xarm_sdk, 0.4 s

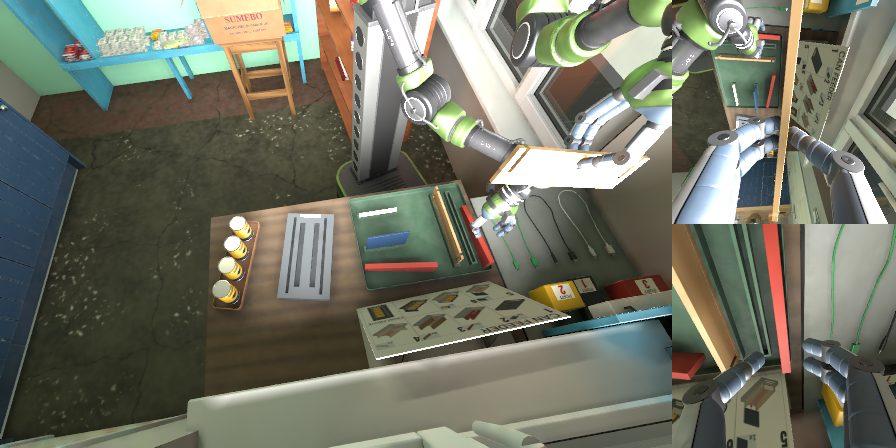R 645 -51 907, 21 1 -98, 24 97 6, 42, tips 0 -30 146, 12 29 147, -12 29 147. L 693 -129 1348, 2 -29 -96, 96 -26 10, 3, tips 0 10 144, 12 -10 146, -12 -10 146. Base. Camera 825 -588 1734, -42 14 -90, 39 92 -4
right.set_servo_cartesian([645.1, -51.2, 906.8, 176.3, 11.7, 165.2])
right.set_gripper_position(282)
right.move_thumb(0.0, -30.0, 145.7)
right.move_index(11.5, 28.9, 146.7)
right.move_middle(-11.5, 28.9, 146.7)
left.set_servo_cartesian([692.8, -128.5, 1348.4, 174.2, 15.6, 73.2])
left.set_gripper_position(19)
left.move_thumb(0.0, 10.3, 144.3)
left.move_index(11.5, -9.6, 145.8)
left.move_middle(-11.5, -9.6, 145.9)
base.move(0.0, 0.0, 0.0)

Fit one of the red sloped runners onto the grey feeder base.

right.set_servo_cartesian([647.2, -51.5, 880.4, 176.3, 11.6, 165.6])
right.set_gripper_position(285)
right.move_thumb(0.0, -30.0, 145.3)
right.move_index(11.5, 29.3, 146.2)
right.move_middle(-11.5, 29.3, 146.2)
left.set_servo_cartesian([692.8, -128.7, 1348.5, 174.2, 15.6, 73.2])
left.set_gripper_position(0)
left.move_thumb(0.0, -1.4, 139.2)
left.move_index(11.5, 0.7, 141.5)
left.move_middle(-11.5, 0.7, 141.5)
